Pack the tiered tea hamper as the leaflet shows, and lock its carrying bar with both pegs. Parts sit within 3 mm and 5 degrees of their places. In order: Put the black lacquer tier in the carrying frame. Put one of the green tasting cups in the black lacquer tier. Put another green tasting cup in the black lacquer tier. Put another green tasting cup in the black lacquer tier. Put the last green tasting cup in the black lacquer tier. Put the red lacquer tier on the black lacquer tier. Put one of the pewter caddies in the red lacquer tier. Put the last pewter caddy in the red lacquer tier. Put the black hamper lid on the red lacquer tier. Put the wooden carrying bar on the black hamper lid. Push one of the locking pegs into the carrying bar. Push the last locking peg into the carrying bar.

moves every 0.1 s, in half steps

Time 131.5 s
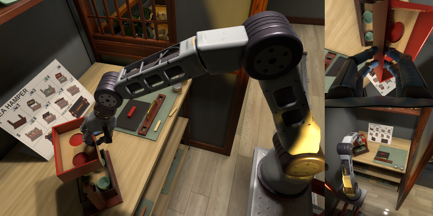C547 R425652359452588504420459456001t518492646i518510646m482510646r482492646e544566349

R494518484
R498504494498498502500
hold
hold
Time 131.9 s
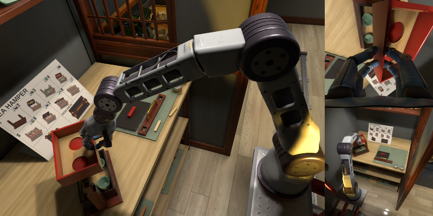C547 R425653358452588503421458456001t518492646i518510646m482510646r482492646e544566349

hold
hold
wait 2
R500508500
R500516500502502500500
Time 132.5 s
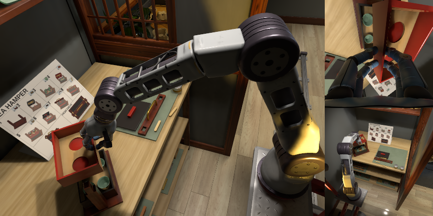C547 R425654358452588503420458456001t518492646i518510646m482510646r482492646e544566349

R500518500t500514493i500476486
R500512500
R502508498
R504504494
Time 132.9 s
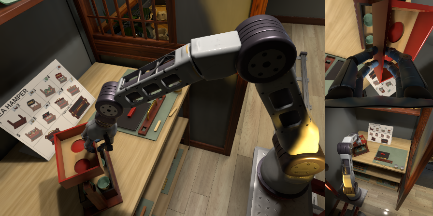C547 R425657358452588504420459456001t518492646i518509646m482510646r482492646e543567349

R504504494498500500500
R500506500496500500500
R498508502494500500500
R500510502492500498500
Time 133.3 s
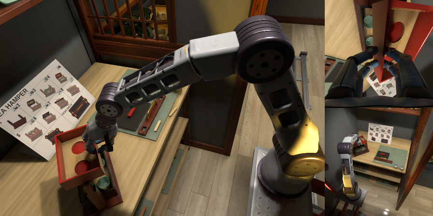C547 R425659358453588502420458458001t518492646i518509646m482510646r482492646e542567349

R500520504492500498500
R498530504494498498500
R500540502
R500546502498500500500
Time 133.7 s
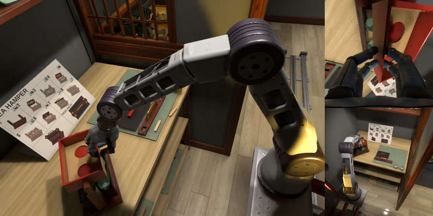C547 R425666358455589498419458459001t518492646i518509646m482510646r482492646e539569350

R500560500
R500570500500500500500
R502570500
R502560500500500500500
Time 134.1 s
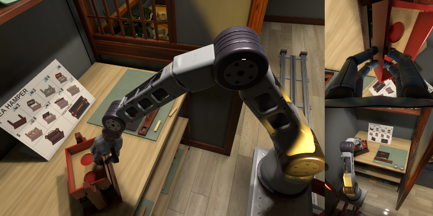C547 R425681358456590498419459459001t518492646i518509646m482510646r482492646e533573351

R502544500
R500530500
R500518500502500500500
R500512498502500498500
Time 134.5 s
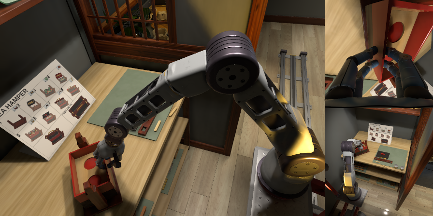C547 R425688358457590499418461458001t518492646i518509646m482510646r482492646e528575351

R498504498
hold
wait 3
R502498500500500500500
hold
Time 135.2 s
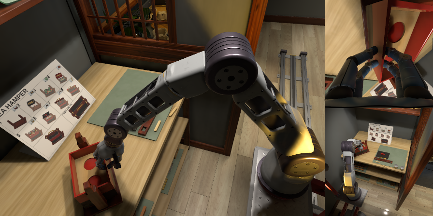C547 R425688358458591499418461458001t518492646i518509646m482510646r482492646e528576351

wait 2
R500500500500500500500t500507497i500487494m500488495r500510496
R500498500t500501500i500499500m500499500r500501500
R500496500t500499500i500501500m500501500r500499500
R500492500
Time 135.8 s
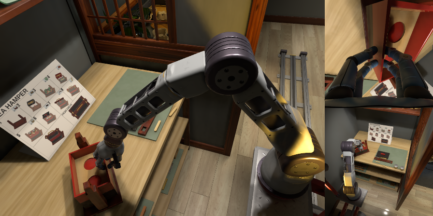C547 R425688358458591500418462458005t518490647i518511647m482511647r482491646e528576351

R500472500t500499499i500500499m500500499r500499499
R504450504i500501499m500501499
R512438518500500498500t500495500i500504500m500505500r500495500
R523442536498502496500t500491500i500508500m500508500r500491501
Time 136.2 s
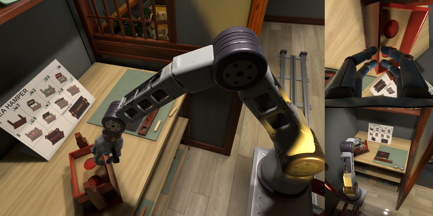C547 R426679360458591499418462458008t518488646i518513646m482513646r482489646e533572351

R537466561498502494500t500489500i500511500m500511500r500488501
R548496581498502490500t500489500i500512500m500511500r500488500
R552514591498502488500t500489500i500512500m500512500r500488500
R554514591498502490500t500489500i500512500m500512500r500488500
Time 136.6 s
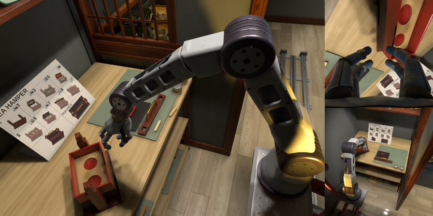C547 R436676376464593498415466460035t518474646i518526646m482525646r482475646e538570358

R554512591498502490500t500491500i500509500m500509500r500490500
R554512591498502488500
R552514591498502488500
R552514591498502490500
